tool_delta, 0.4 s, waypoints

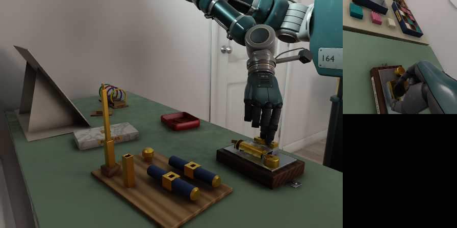R 211 229 575, -1 100 0, -16 0 -99, 22, tips 15 21 124, 15 72 125, 6 44 74, -10 40 66, -22 39 59. Base. Camera 1143, -1 29 96, 100 2 0

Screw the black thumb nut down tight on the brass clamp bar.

R500501499499502475490t501507500i500493500m500499500r500501500l500500500 B501500500
